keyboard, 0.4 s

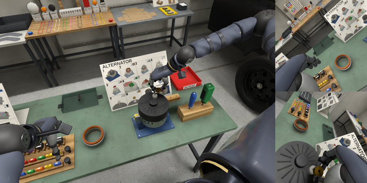R 78 565 566, 0 100 0, -99 0 13, 19, tips 15 28 124, 24 63 125, 7 61 125, -11 43 56, -22 42 51. L -284 482 254, 0 100 0, 25 0 -97, 96, tips 15 12 123, 21 -106 124, 4 -106 125, -13 -107 122, -28 -104 102. Base. Camera 804, -3 71 70, 100 4 0

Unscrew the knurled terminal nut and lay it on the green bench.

R> d86 r10 s7 q5 x16 thumb 1 7 -4 index -1 -3 -1 middle -1 -4 -2
